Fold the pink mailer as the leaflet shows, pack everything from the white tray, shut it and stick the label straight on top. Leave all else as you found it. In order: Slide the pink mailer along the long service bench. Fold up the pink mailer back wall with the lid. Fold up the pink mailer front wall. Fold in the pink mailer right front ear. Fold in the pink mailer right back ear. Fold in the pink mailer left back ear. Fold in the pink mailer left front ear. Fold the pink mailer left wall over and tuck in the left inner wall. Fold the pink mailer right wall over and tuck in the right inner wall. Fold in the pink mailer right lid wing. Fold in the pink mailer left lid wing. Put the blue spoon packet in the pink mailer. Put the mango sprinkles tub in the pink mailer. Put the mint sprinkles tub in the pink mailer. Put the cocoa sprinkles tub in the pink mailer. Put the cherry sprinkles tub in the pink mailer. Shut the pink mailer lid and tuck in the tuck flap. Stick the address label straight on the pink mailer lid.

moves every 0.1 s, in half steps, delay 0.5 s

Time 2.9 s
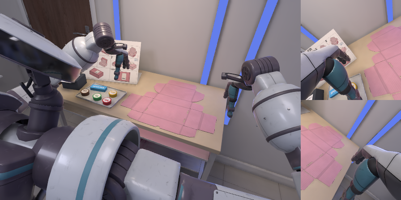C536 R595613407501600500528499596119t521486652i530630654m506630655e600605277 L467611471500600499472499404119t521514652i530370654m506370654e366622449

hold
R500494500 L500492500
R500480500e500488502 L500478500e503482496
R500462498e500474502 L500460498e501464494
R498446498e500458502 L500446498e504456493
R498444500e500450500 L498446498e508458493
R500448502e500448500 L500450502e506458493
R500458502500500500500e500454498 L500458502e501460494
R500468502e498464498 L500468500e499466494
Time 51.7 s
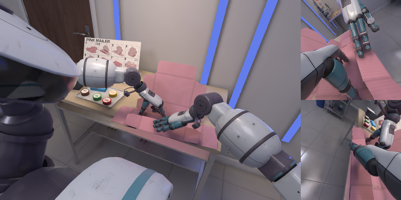C536 R541654391511599495422512561039t573628591i537678619m512696618e609609283 L512658431501600501402501521086t520514651i522370653m508445593e376587422

Rm480479520 Lt509491503i502498500
Rm480478520
Rm480478521
Rm480477521
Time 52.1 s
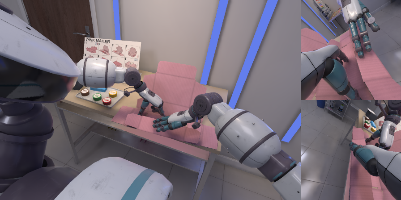C536 R541654391511599496421511560038t573628591i537678619m510695619e609609283 L512658431501600501402501521086t521514652i522371653m508445593e377587422

Rm480476521
Rm481475522 Li502501500
Rm481475523 Li501501501
Rm481474523
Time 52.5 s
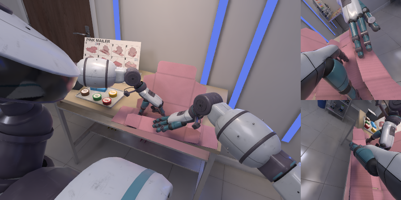C536 R540653391511599496420511559038t573628591i537678619m508694620e609609283 L512658430501600501402500521086t521514652i522369652m508445593e377587422

Lt510492502i502502501
Rm481471524 Li502502501
Rm482471525 Li501502501
Rm482470525 Li501503501
Rm482469525 Lt508491503
Rm482469526
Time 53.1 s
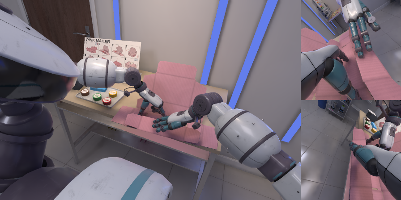C536 R540653391511599496420511559037t573628591i537678619m507693621e609609283 L512658430500600501402500521086t521514652i522369652m508445593e377587422

Rm482468526 Lt507491503
Rm482467527 Li501503501
Rm483467527
Rm483466527 Lt507492502i502504501
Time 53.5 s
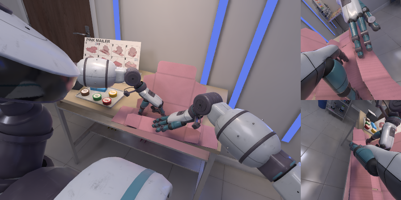C536 R540653391511599497420511559037t573628591i537678619m506693622e609609283 L512658430501600501402500521086t522514652i522369652m508445593e377587422

Li502505501
Rm483466527 Lt507492502i502507502
Rm483465527 Lt506491503i502511504
Lt506491503i502514505
Rm484464527 Lt506491502i502514504
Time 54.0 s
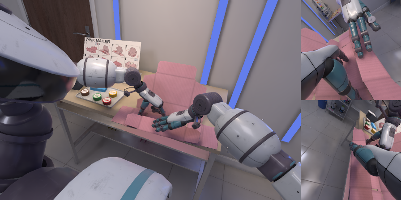C536 R540653391511599497420511559037t573628591i537678619m506692623e609609283 L512658430500600501402500521086t521513652i522369652m508445593e377587422

Lt505491502
Rm484463528 Lt505491502i501512503
hold
Li501511503
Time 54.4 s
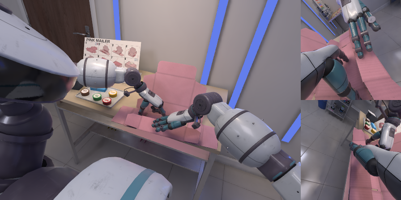C536 R540653391511599497420511559036t573628591i537678619m506691624e609609283 L512658430501600501402501521085t521514652i522371653m508445593e377587422

R516538501473514480500
R514514493480514490500 Lt505494501i502511502
R514492481488516500500m485463527 Li501511502
R510496469498514510500m488468522 Lt504495501
R502512462505512515500m489478511
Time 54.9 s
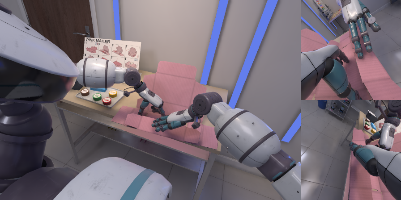C536 R540653391511599497420510559036t573628591i537678619m506691624e609609283 L512657430502600501402501521082t521513651i522375654m508445593e376587422

R493520458507508516500m497493504 Lt503496500
R487518454507506514500m501502499 Li500511502
R484518452506504511500m504509496 Lt504496501
R485520452504502511500m505511494 Lt505495501i500512502
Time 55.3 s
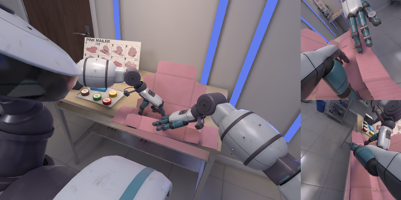C536 R540650388505600499420505560025t573628591i537678619m496668644e610608279 L512657430502600500402502521082t523513651i523376654m508445593e376587422

R486528458506502509500m505516489e501480445 Lt504494502i500512503
R487532463506502509500m508520484 Lt503494502
R492520478m510518486 Lt502494501i499511502
Rm508513488
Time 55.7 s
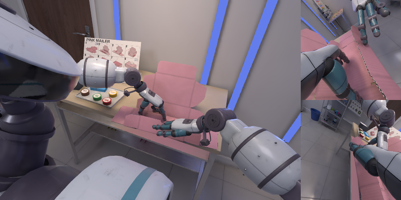C536 R537652379493599508423489563020t573628591i537678619m492659650e612607262 L512657430502600500402502521082t523513651i523377654m508445593e376587422

R500504502 Li500509501
Rm501503496
Rm500504496 Li500510502
Li500512503
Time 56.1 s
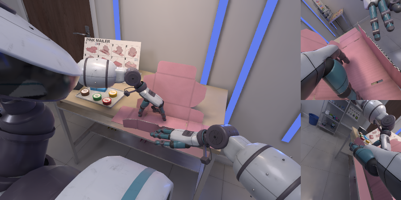C536 R534657370486598512425481563031t573628591i537678619m500680635e612603250 L513657430502600500402502522082t524514651i522378655m508445593e376588422

Rm500503496
Rm500501498 Li500511502
Rm500499500
Rm500499501 Li500510502
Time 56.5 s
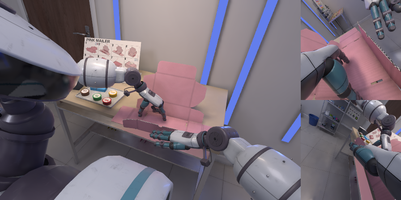C536 R534657370486598512425481563034t572628591i537678619m506687629e612603249 L512657430502600500402502522082t523513651i522377654m508445593e376587422

hold
hold
hold
R503488533496500497500
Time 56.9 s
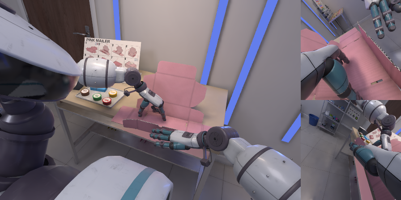C536 R534657370486598512425481563036t572628591i537678619m506690625e612603249 L512657430502600500402502522081t524513651i522377655m508445593e376587422

R506476560493502492500
R512480568492502490500
R516492561490502490500 Li501509502
R518502553488502487500
R516508548487500483500
R514512542484500480500
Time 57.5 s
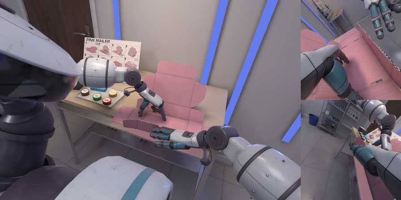C536 R534656372486598512425482563036t573628591i537678619m506690626e612604251 L512657430502600500402502522081t523512651i521378655m508445593e377587422

R511512537482502478500m498500500e493498574
R506512528482502478500 Li500508501
R503518523480502477500m495499501
R500528520478502477500m493498502
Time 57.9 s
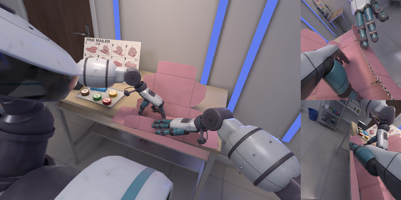C536 R537653384494600505424492565035t573628591i537678619m508690626e611609267 L512657430502600500402502521081t524512651i522377655m508445593e376587422

R498536518478504479500m492495506 Li502508502
R499542514479504481500m490495506 Li504508503
R500546512m486493510 Lt503497501
R500546510m484492512 Li505503501
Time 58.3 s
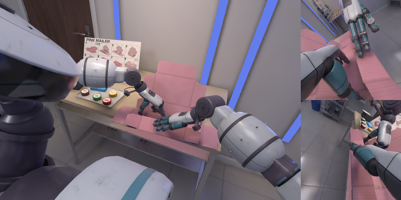C536 R540654391507600495424508564036t573628591i537678619m513691623e610610280 L512657430502600500402502521080t524512651i521378655m508445593e377587422

R498542508477506481500m483490514 Li505500500
R499540506m481488516 Li505498500
Rm480487518 Li505498500
Rm480485519 Li504498500
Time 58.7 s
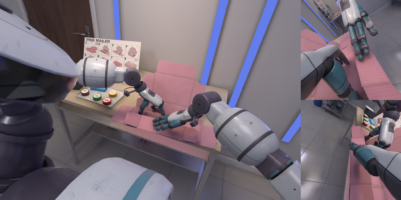C536 R541654393511599494423513563039t573628591i537678619m518697615e609610285 L512657430502600501402502520076t523511651i519383656m508445593e376587422

Rm478484519 Lt503497501i504498500
Rm477480522
Rm476478523
Rm477477524
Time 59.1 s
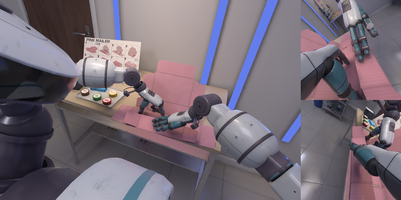C536 R540656393510599496423510563040t573628591i537678619m517698613e609611284 L512657430502600501402502520076t523510652i521382656m508445593e376587422

Rm478476524
Rm477475525 Li502499500
Rm476473525
Rm476472526
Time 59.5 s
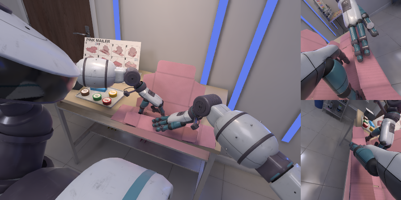C536 R540656393509600497422509562039t573628591i537678619m514697615e609611284 L512657430502600501402502520077t522510652i523380655m508445593e376587422

Rm476470526
Rm476470527
Rm476471525 Li501499500
Rm476470525
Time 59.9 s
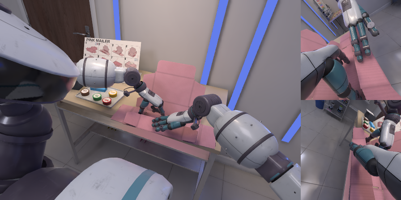C536 R540655393509600498421509561039t573628591i537678619m511696617e609611284 L512657430502600501402502520077t522509652i523379655m508445593e376587422

Rm476468526
Rm477467527
Rm477467527
Rm478466527 Li501499499
